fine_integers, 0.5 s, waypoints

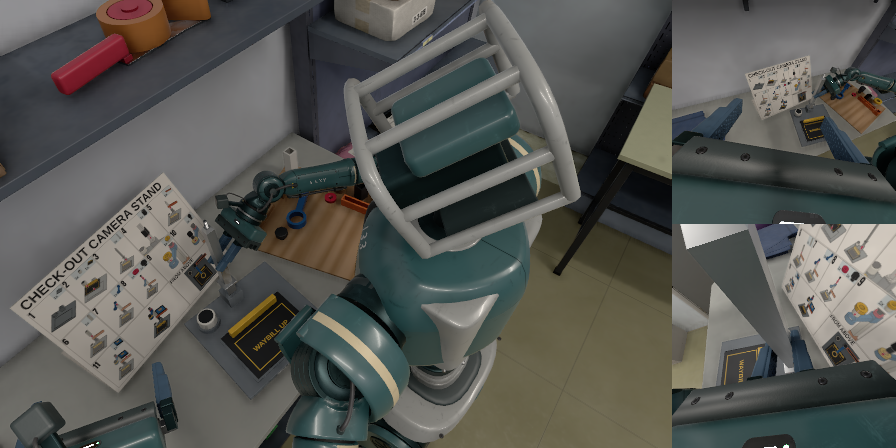R 476 118 182, 9 82 -57, 99 -11 0, 20. L 209 432 538, 80 -34 -50, -46 -88 -14, 110. Base. Camera -97 400 1039, 39 -49 -78, -79 -62 -1
47603,11786,18219,-17415,-15610,-9071,1970,20948,43215,53762,25192,-7211,15074,11000,0,0,0

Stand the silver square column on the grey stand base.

47591,11749,14906,-17414,-15619,-9072,1367,20927,43200,53771,25190,-7214,15076,11000,-6,-11,0
